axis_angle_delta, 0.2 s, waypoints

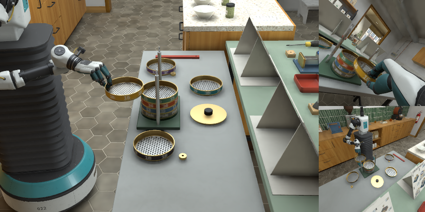R 438 -416 158, 49 -27 -83, 72 -40 56, 1, tips 16 38 124, 24 53 125, 6 53 125, -10 43 56, -22 42 51. Base. Camera 533 -1734 878, 7 84 -54, 99 -10 -2

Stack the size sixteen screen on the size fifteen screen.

position: 5.8 1.4 0.7; rotation: -0.04 -0.22 0.97 2.1; gripper: 0.0; thumb: 0.3 1.8 -0.7; index: -0.3 -0.9 -0.4; middle: -0.1 -1.0 -0.6; ring: 0.0 0.0 0.0; little: 0.0 0.0 0.0
base: 0.0 0.1 0.0
